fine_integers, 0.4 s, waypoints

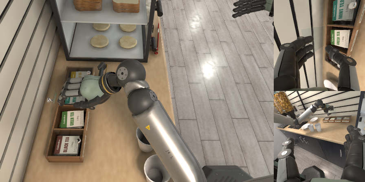R 466 -162 1206, 15 97 -17, 96 -19 -23, 126, tips 0 -75 145, 23 74 147, 0 74 147, -23 74 147. L 710 452 1055, 60 47 -65, -52 -39 -76, 29, tips 0 24 145, 23 -23 146, 0 -23 147, -23 -23 147. Camera 322 617 1630, 38 -47 -80, -72 -69 6
46553,-16160,120583,-15535,-10450,-10718,12610,0,-7529,14510,2303,7362,14675,0,7362,14675,-2303,7362,14675,71010,45155,105518,-20762,10294,-4566,2933,0,2441,14502,2303,-2302,14641,0,-2262,14685,-2303,-2261,14660

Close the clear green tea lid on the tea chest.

46572,-16159,120572,-15532,-10460,-10724,12610,0,-7528,14510,2303,7360,14675,0,7360,14675,-2303,7360,14675,74155,48668,106819,-20907,9914,-4370,2977,0,2428,14498,2303,-2330,14635,0,-2236,14680,-2303,-2235,14655
